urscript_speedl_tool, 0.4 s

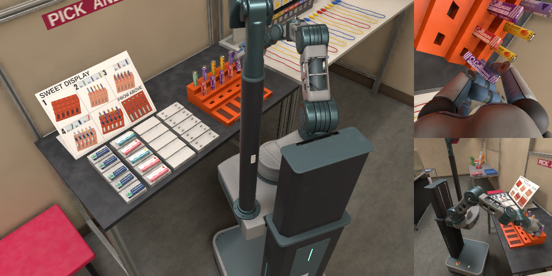R 103 886 1401, -62 68 39, -37 -69 62, 0, tips 0 23 127, 21 0 163, 0 -18 94, -15 0 157. Base. Camera 1875, -4 71 70, 100 6 0

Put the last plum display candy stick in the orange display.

speedl(in_tool([-0.012, -0.009, 0.007, -0.03, 0.27, 0.01]), a=5)
rq_move(255)
set_thumb([0.000, 0.000, 0.000])
set_index([0.000, 0.000, 0.000])
set_middle([0.000, 0.000, 0.000])
set_ring([0.000, 0.000, 0.000])
set_base([0.000, 0.000, 0.000])
